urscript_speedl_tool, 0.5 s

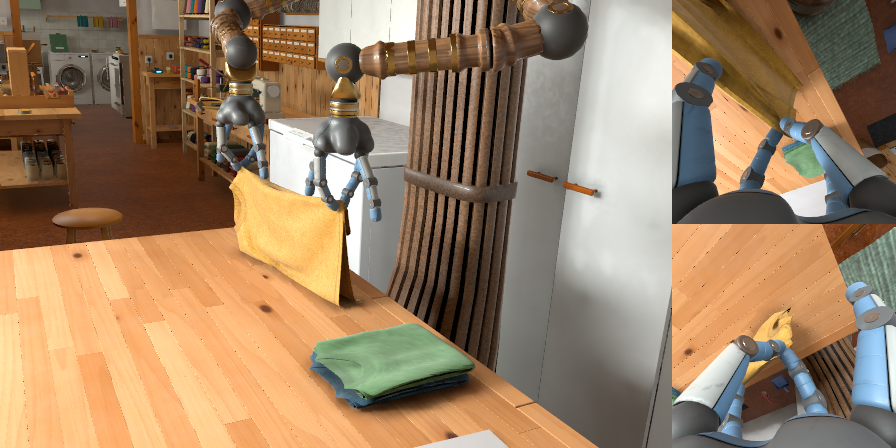R -234 357 1721, 0 100 0, 80 1 60, 0, tips 0 -10 177, 115 0 177, 1 5 173, -115 0 177. L 21 357 1374, 0 100 0, 80 0 60, 0, tips 0 5 179, 115 0 177, 0 -15 179, -115 0 177. Base. Camera 1440, 1 28 96, 100 -3 0

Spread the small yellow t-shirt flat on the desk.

speedl(in_tool([-0.001, -0.001, -0.002, 0.00, 0.00, 0.00]), a=5) # right
rq_move(255) # right
set_thumb([0.000, 0.000, 0.000]) # right
set_index([0.000, 0.000, 0.000]) # right
set_middle([0.000, 0.000, 0.000]) # right
set_ring([0.000, 0.000, 0.000]) # right
speedl(in_tool([0.000, 0.000, 0.000, 0.00, 0.00, 0.00]), a=5) # left
rq_move(255) # left
set_thumb([0.000, 0.000, 0.000]) # left
set_index([0.000, 0.000, 0.000]) # left
set_middle([0.000, 0.000, 0.000]) # left
set_ring([0.000, 0.000, 0.000]) # left
set_base([0.000, 0.000, 0.000])
